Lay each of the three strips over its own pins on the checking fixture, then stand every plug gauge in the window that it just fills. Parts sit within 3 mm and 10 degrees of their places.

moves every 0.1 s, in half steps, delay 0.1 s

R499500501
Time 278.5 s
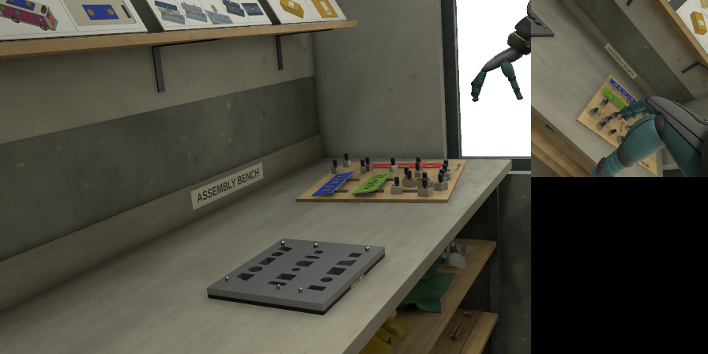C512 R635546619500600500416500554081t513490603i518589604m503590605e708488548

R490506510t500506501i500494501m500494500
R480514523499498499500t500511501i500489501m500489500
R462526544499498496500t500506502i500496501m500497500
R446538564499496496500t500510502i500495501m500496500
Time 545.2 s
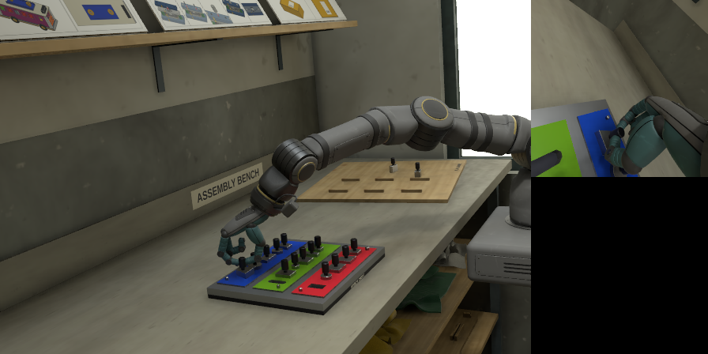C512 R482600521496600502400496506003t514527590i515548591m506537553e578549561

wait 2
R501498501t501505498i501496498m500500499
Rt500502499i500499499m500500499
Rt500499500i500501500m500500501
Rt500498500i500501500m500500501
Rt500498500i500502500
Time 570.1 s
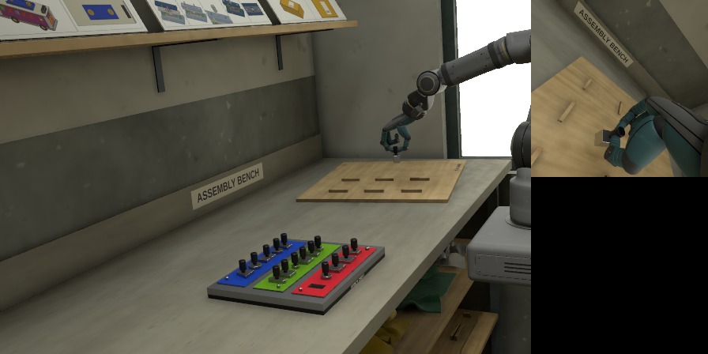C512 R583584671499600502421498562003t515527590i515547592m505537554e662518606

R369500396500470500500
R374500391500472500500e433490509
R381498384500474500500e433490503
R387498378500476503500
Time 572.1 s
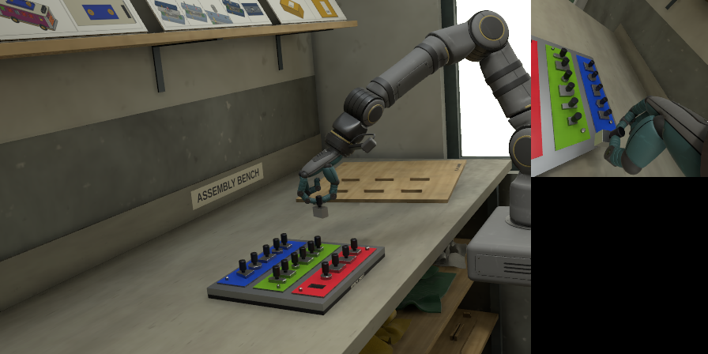C512 R521584555498600501400498492003t515527590i515547592m505538552e616510589

R507498337499464499500
R490498337497462500500
R470498340497464500500
R453500345499464501500
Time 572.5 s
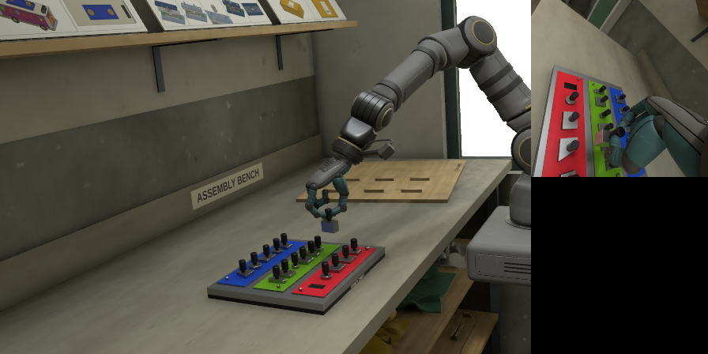C512 R523584528498600500404498472003t515527590i515547592m505538552e607514584

R448514363500470500500e402580442
R452538390500476500500
R466556427499484501500
R482560462
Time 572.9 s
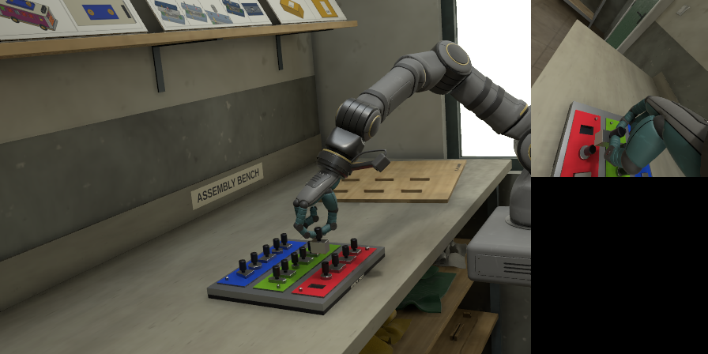C512 R515586504499600500411499455003t515527590i515547592m505538552e591525575

R493550487
R497532500
hold
R500506503
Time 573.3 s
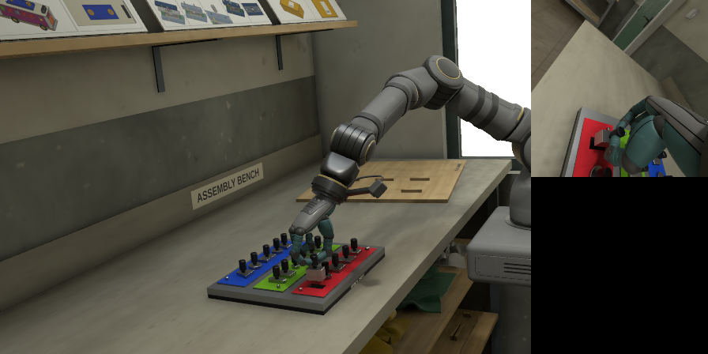C512 R513595499498600499412498452003t515527590i515547592m505538552e587531572

R500500503
hold
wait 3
R501498504
hold
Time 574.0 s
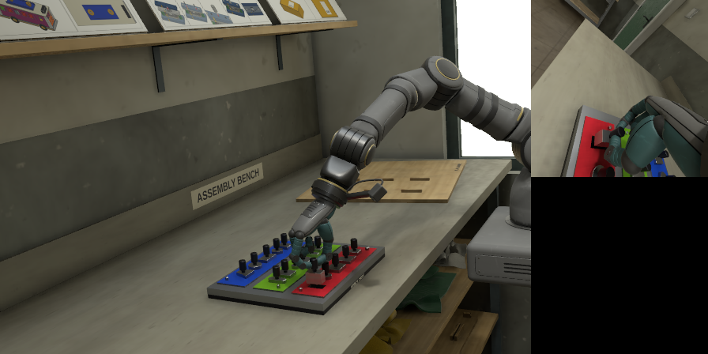C512 R513596499498600499412498452003t515527590i515547592m505538552e587531572

hold
R503496503
hold
hold
hold
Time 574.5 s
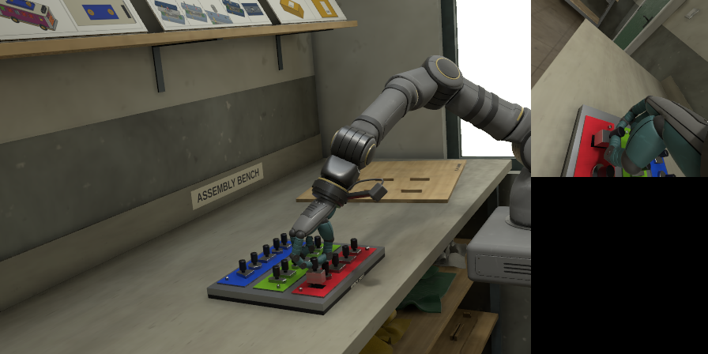C512 R513596499498600499412498452003t515527590i515547592m505538552e587530572

R500500503499502501500
R500504503497506503500
R500508503496508504500
R501508501
R501506501
